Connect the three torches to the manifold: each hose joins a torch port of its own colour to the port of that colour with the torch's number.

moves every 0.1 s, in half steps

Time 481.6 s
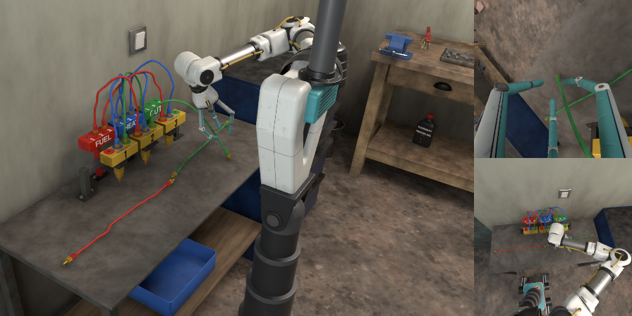C532 R502700607538588529409530530047t500470700i526515699m474515699e557611619

R505588450558512521500
R515590494
R520576524514504507500
R520562532
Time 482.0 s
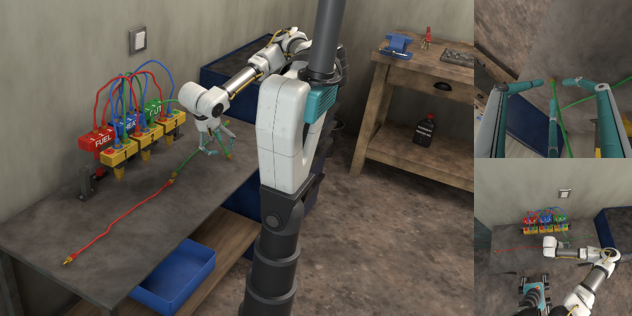C532 R503712605533583545409516538047t500470700i526515699m474515699e552620617

R512538524
hold
hold
hold
hold
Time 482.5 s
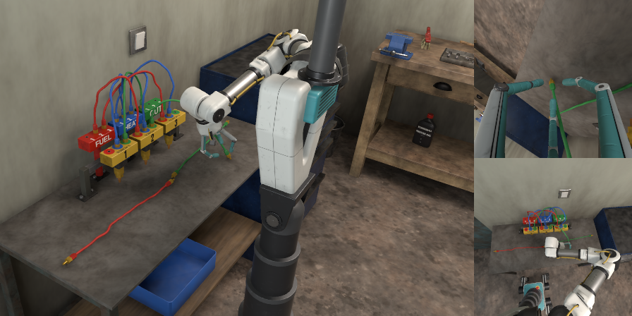C532 R504717609533583545409516539047t500470700i526515699m474515699e554622617

R501474498
R501446498498498500500
R501414504489492496500e531456509
R499396515477480491500e546440512
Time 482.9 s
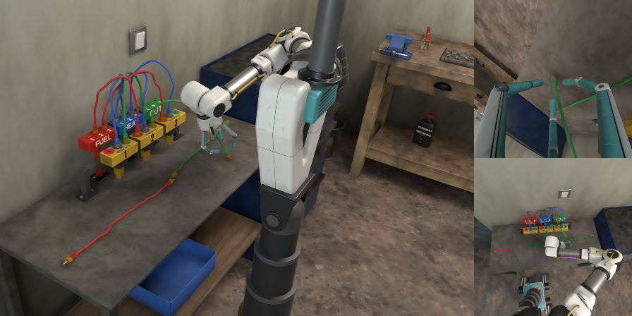C532 R504711609533583544409516537047t500470700i526515699m474515699e556619617

R499404533455458482500e562432510
R497422550435438476500
R498446562418422476500
R497468568411414480500
